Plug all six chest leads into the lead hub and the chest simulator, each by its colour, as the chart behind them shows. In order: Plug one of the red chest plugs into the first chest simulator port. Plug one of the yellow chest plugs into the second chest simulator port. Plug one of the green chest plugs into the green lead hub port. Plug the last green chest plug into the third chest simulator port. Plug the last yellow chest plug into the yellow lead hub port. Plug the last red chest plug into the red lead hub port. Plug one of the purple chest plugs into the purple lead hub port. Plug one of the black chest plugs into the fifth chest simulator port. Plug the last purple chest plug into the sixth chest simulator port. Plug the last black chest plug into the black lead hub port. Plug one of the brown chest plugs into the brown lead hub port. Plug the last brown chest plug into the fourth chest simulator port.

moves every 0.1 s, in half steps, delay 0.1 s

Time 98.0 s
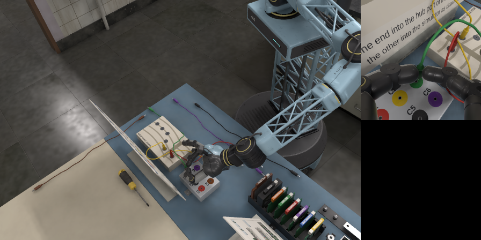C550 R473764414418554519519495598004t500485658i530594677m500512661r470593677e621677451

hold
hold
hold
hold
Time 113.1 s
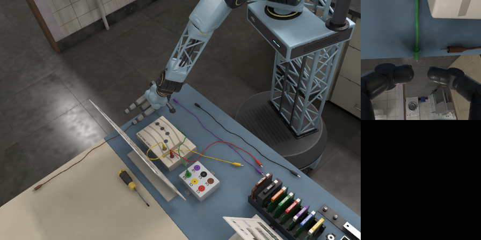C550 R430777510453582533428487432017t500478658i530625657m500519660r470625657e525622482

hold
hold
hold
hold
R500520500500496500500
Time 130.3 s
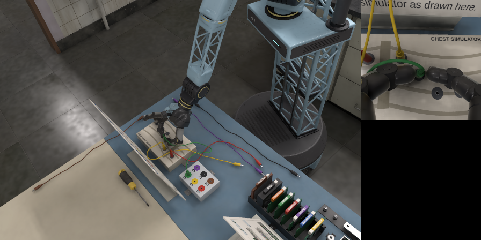C550 R448773456443576469444491582016t500479658i530624657m500519660r470625657e527611489

R500502502t500500499m500499500
R502500504t500501500
R511492509496500506500
R521482513493498510500m500499500
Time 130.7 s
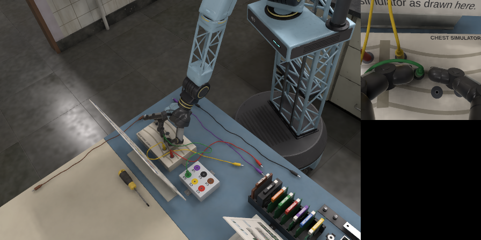C550 R449773456443576469444491582018t500479658i530625657m500520660r470625657e527611489

R527480516491498513500
R523482517491498513500
R515490511495500508500
hold
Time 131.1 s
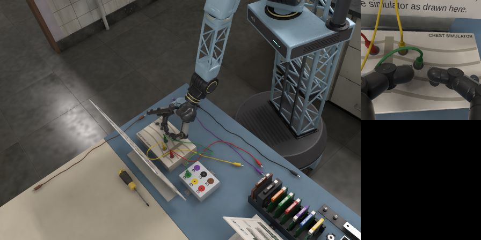C550 R454768460437569464444491582017t500479658i530625657m500519660r470625657e529609489

hold
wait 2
R500500500
R500502500
R500504500
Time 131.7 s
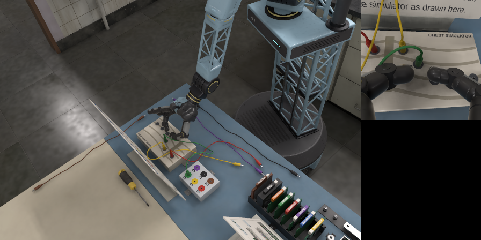C550 R454768460436568464444491583017t500479658i530625657m500519660r470625657e529609488

hold
R500500500
hold
R504496502
R519480513500504494500
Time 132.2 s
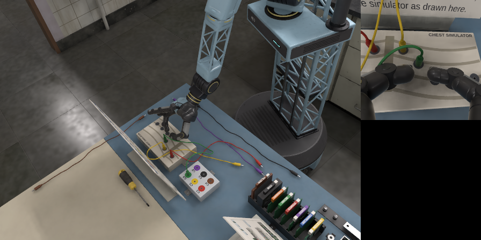C550 R454769460436568464444491583017t500479658i530625657m500519660r470625657e529610488

R536462526499508488500e528446530
R552446533501514482500
R564444530502516476500
R567454516500518472500
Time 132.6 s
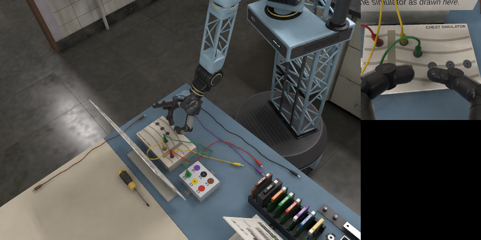C550 R463760465441574469450497587017t500479658i530625657m500519660r470625657e537595497

R562468504502520468500
R553482489502522468500
R551490477502520468500
R548498471502518466500
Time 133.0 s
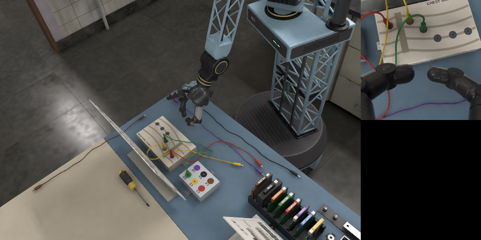C550 R474755466452585476462505593017t500479658i530625657m500519660r470625657e544588502

R544504467502520466500
R542508463502520468500
R542510459502518468500
R540510461502516466500
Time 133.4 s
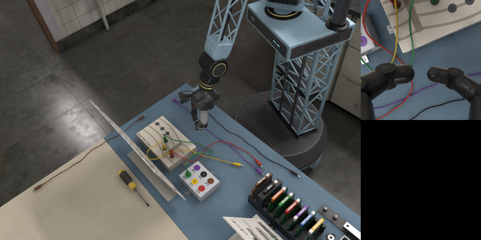C550 R485755459470594483479511597017t500479658i530625657m500519660r470625657e548587501

R540510463504516466500
R540510463504518466500e481518485
R540512461504518466500e473522488
R536512466502516466500e471524486
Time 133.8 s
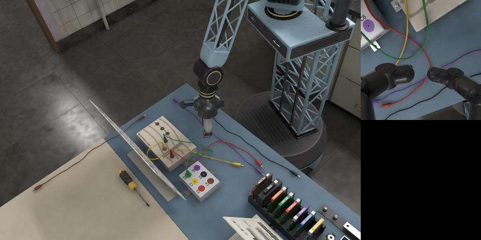C550 R496758451494599488498512599017t500479658i530625657m500519660r470625657e546591497

R538510466504516466500e471526484
R540510463504516466500e469530484
R538512464504518468500e469534482
R536516466504518468500
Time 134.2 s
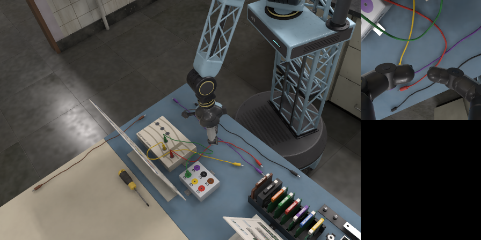C550 R504760443517598490513507599017t500479658i530625657m500519660r470625657e541597493

R536520466504516466500
R536528466506516466500
R536534466506518468500
R536542468504518470500
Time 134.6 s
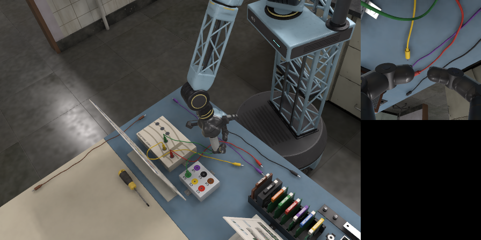C550 R513765436538592491527498596017t500479658i530625657m500519660r470625657e533607487

R532550472504516472500
R527554476504512476500
R519548481503510482500
R509528491
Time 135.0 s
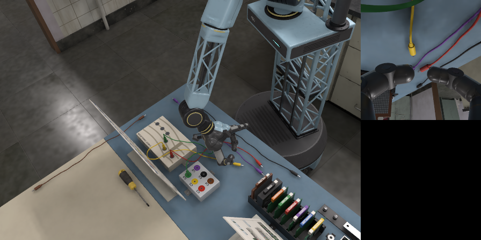C550 R520774430553584490535489593017t500479658i530625657m500519660r470625657e527618483

hold
R500500500
hold
hold
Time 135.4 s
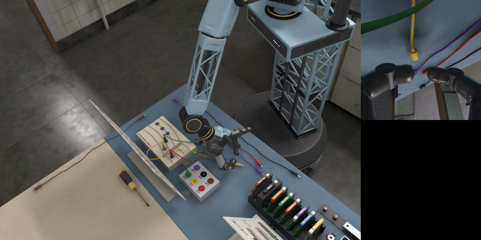C550 R521777429556582489537487592017t500479658i530625657m500519660r470625657e525622482

hold
R500506498500494504500
R499514492502486506500
R499522490503484508500
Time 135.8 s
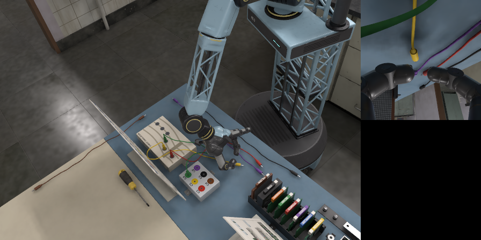C550 R521778429555583491534488593017t500479658i530625657m500519660r470625657e526623480

R499526492503484508500
R500524496
R502522498502496502500
R500514500
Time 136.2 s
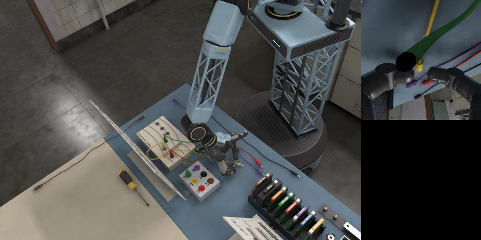C550 R521783427552585497526487596017t500479658i530625657m500519660r470625657e527627477

hold
hold
hold
hold
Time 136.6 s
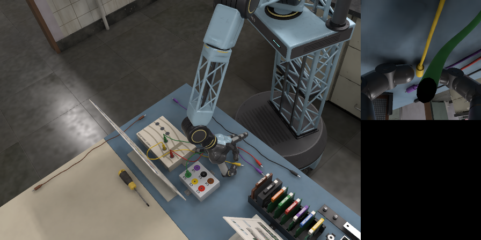C550 R521785427552586498526487596017t500479658i530625657m500519660r470625657e527628476

Rt500503500m500497500
Rt500505500m500495500
Rm500495500
Rt500504500m500495500
Rt500504500m500495500
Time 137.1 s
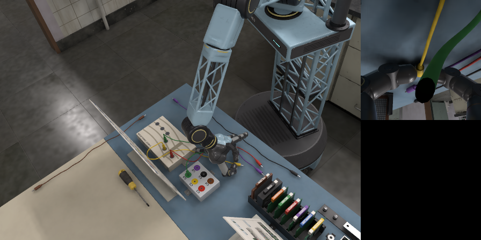C550 R521785427552586498526487596007t500483658i530625657m500514660r470625657e528628476

Rt500504500m500495500
Rt500499499m500499499
Rt500504497i500498502m500492495r500498502
Rt500508494i500494505m500485490r500494505
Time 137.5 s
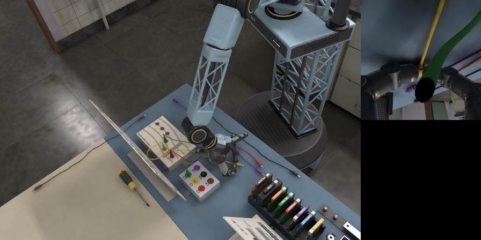C550 R521785427552586498526487596004t500484658i530625657m500512660r470625657e528628476

Rt500512492i500492507m500480487r500491508
Ri500493506r500492507
Rt500514492i500492506m500479487r500492506
Rt500511494i500491506m500484491r500492506
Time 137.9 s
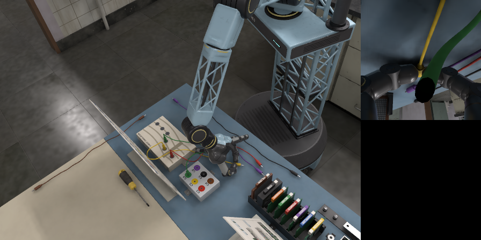C550 R521785427552586498526487596004t500484658i530616665m500511660r470614666e528628476

Rt500507496i500492506m500489495r500493505
Ri500492505m500490495
Rt500508495m500488493
R500486500496500506500t500510494i500497502m500485491
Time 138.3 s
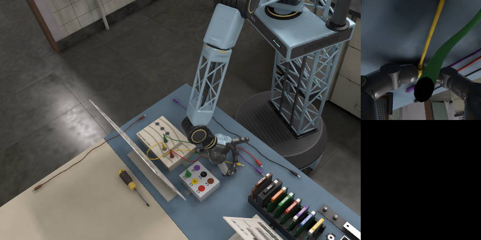C550 R521785427552586498526486596004t500484659i530609669m500512661r470608671e528628476

R498464498489500515500t500511493m500483489
R498448496483500521500t500513492m500480488
R494446496482502527500m500479487
R490452495480504529500
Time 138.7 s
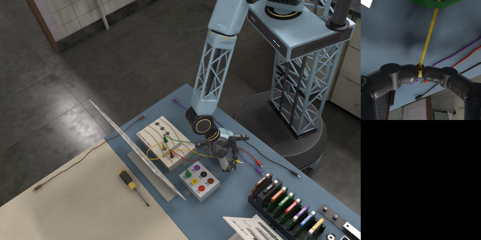C550 R520777426541591491527497596004t500484659i530605672m500511661r470607671e531619479

R488456495480504531500t500512492m500481488
R486460495480506531500t500514492m500480487
R488462493482508531500t500514491m500479486
R485466491482510533500
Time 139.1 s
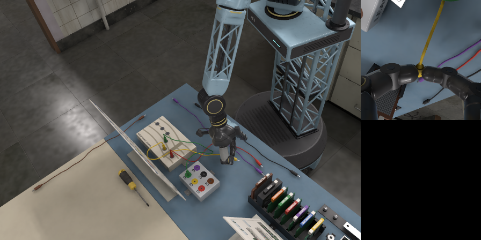C550 R516767424517595474529520594003t500484659i530605672m500511661r470607671e538601490

R485466491482510533500
R483468491482510533500
R481470487484512531500
R479470483486514531500
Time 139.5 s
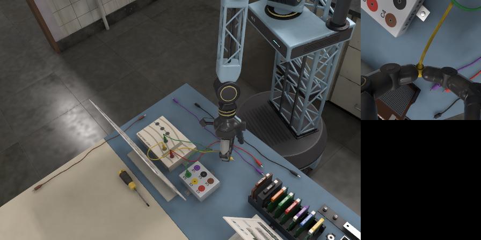C550 R512760422491592462529539587003t500484659i530605672m500511661r470607671e533594501

R479470479486516533500
R476470475488518533500
R474472472490520531500
R474474464494522530500
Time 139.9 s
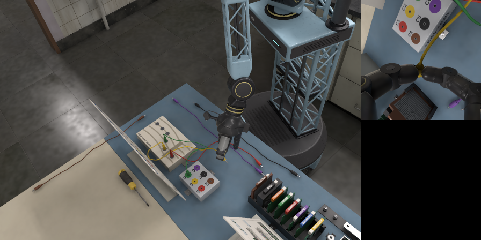C550 R506754418468585457528551581003t500484659i530605672m500511661r470607671e529594504

R467476460500524530500e561510444
R465478456506524528500
R467478454512524525500
R465480454517524523500
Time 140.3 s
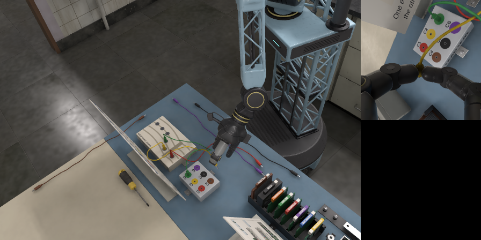C550 R499749409445576466530556577003t500484659i530605672m500511661r470607671e539596495

R465482454523522521500
R467486456527520516500
R469488460531520514500
R472492466533516512500
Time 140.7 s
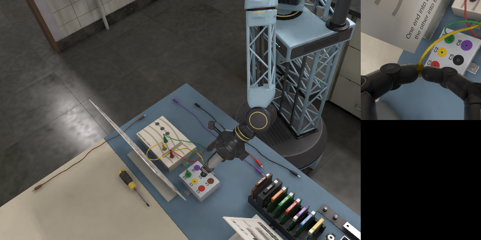C550 R490745400431572492536544582003t500484659i530605672m500511661r470607671e546607481

R472496472533514510500
R473500480533512510500
R473504488535510510500
R472516502537508508500
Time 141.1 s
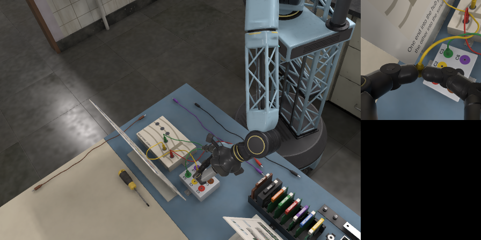C550 R485744397427567513541527587003t500484659i530605672m500511661r470607671e545617473

R471534522537506508500
R474552538533504508500
R481568541524502506500
R486572535516500503500
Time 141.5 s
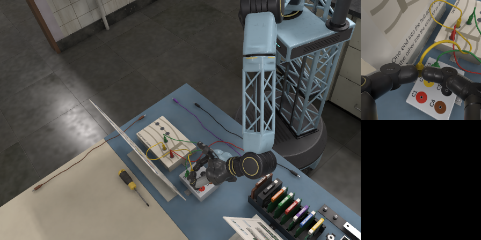C550 R479754403425557534544505590003t500484659i530605672m500511661r470607671e544636464

R493566520510500501500m500480487
R499548508t500510494i500502499m500486492
Rt500507495m500489494
R498504500
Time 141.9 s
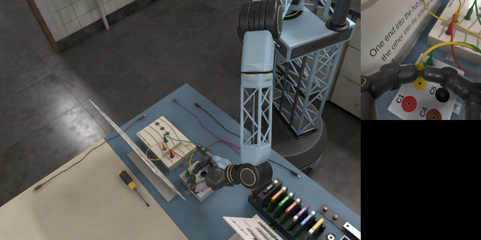C550 R479765406425555536544500590003t500484659i530606672m500511661r470607671e543643461

hold
R500500500
hold
R504504500500500502500
